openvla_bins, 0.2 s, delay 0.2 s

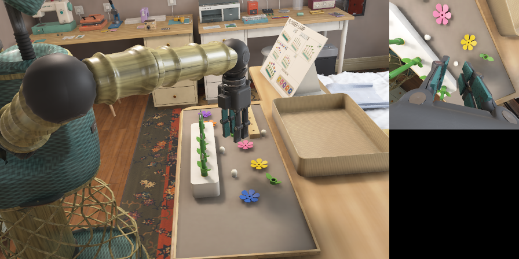R 120 6 1035, 9 87 49, 63 33 -70, 32. Base. Camera 673, -9 -87 -49

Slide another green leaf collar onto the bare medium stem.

136 135 126 124 102 114 74 128 128 128
